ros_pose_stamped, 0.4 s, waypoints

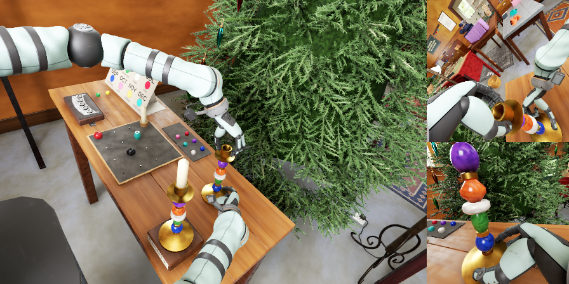R 579 -10 15, 2 80 -60, 100 -1 2, 38, tips 21 5 104, 19 75 106, 5 37 56. L 579 4 209, 0 2 -100, -53 85 2, 29, tips 12 -21 104, 20 -62 105, 5 -63 105. Base. Camera 172 -323 662, 56 52 -64, 76 -63 15
right_pose: {position: {x: 0.5790, y: -0.0096, z: 0.0149}, orientation: {x: -0.632, y: -0.632, z: -0.324, w: 0.309}}
right_gripper: {position: 0.0378}
right_thumb: {thumb_x: 0.0215, thumb_y: 0.0054, thumb_z: 0.1042}
right_index: {index_x: 0.0189, index_y: 0.0747, index_z: 0.1058}
right_middle: {middle_x: 0.0053, middle_y: 0.0368, middle_z: 0.0556}
left_pose: {position: {x: 0.5788, y: 0.0041, z: 0.2090}, orientation: {x: -0.275, y: 0.961, z: 0.010, w: 0.002}}
left_gripper: {position: 0.0292}
left_thumb: {thumb_x: 0.0122, thumb_y: -0.0206, thumb_z: 0.1042}
left_index: {index_x: 0.0202, index_y: -0.0622, index_z: 0.1050}
left_middle: {middle_x: 0.0054, middle_y: -0.0627, middle_z: 0.1046}
base: {forward: 0.0000, left: 0.0000, turn_left: 0.000}

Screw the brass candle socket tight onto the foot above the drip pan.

right_pose: {position: {x: 0.5773, y: -0.0098, z: 0.0033}, orientation: {x: -0.637, y: -0.632, z: -0.312, w: 0.312}}
right_gripper: {position: 0.0231}
right_thumb: {thumb_x: 0.0127, thumb_y: 0.0112, thumb_z: 0.1043}
right_index: {index_x: 0.0131, index_y: 0.0676, index_z: 0.1058}
right_middle: {middle_x: 0.0053, middle_y: 0.0367, middle_z: 0.0557}
left_pose: {position: {x: 0.5789, y: 0.0025, z: 0.2084}, orientation: {x: -0.648, y: 0.762, z: 0.003, w: -0.005}}
left_gripper: {position: 0.0295}
left_thumb: {thumb_x: 0.0135, thumb_y: -0.0212, thumb_z: 0.1044}
left_index: {index_x: 0.0203, index_y: -0.0626, index_z: 0.1050}
left_middle: {middle_x: 0.0049, middle_y: -0.0633, middle_z: 0.1047}
